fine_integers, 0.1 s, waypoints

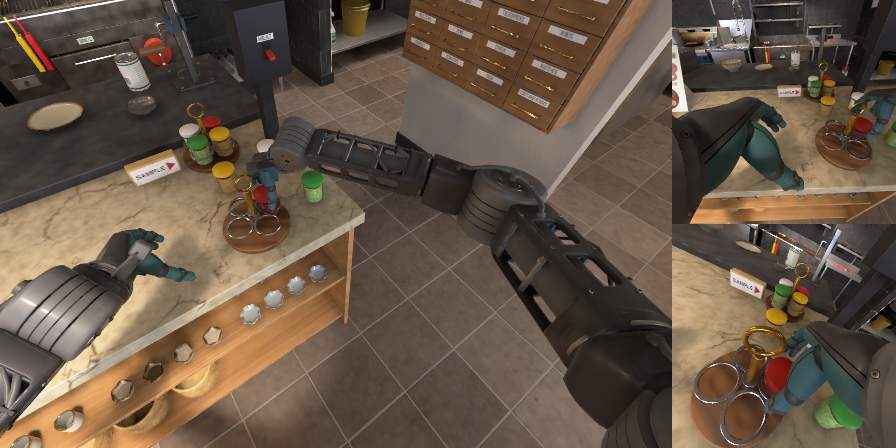R 726 -267 88, 4 19 -98, 98 -19 0, 81, tips 15 -1 124, 24 94 126, 6 95 125, -10 41 66. L 619 -25 173, 12 -51 -85, -99 -15 -5, 84, tips 15 3 125, 23 -96 125, 7 -96 125, -10 -40 66. Head -41 52. Camera 217 -50 627, 47 -41 -78, -66 -75 0
72648,-26656,8801,-23215,-19170,-2317,8073,1516,-121,12429,2362,9438,12556,590,9465,12516,-1003,4055,6557,61883,-2466,17333,20734,-18130,6348,8392,1487,281,12454,2332,-9580,12510,663,-9641,12499,-1016,-4037,6598,-7193,8999

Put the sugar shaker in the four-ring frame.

72602,-26887,10729,-23173,-19100,-2310,8176,1479,-206,12430,2355,9530,12535,584,9502,12515,-1008,4116,6509,61936,-2530,17306,20810,-18057,6369,8409,1469,311,12462,2327,-9584,12507,590,-9502,12576,-1015,-4037,6562,-7116,8999
